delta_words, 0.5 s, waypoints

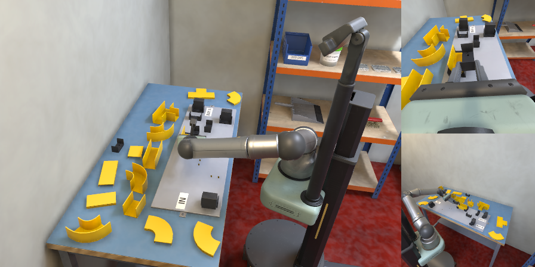R -2 863 1198, 10 42 90, 100 -3 -9, 31. Base. Camera 980, 2 58 82, 100 -3 0

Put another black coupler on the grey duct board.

R right 20 down 62 near 70 tipaway 2 cw 4 tipleft 1 close 8 B500500500
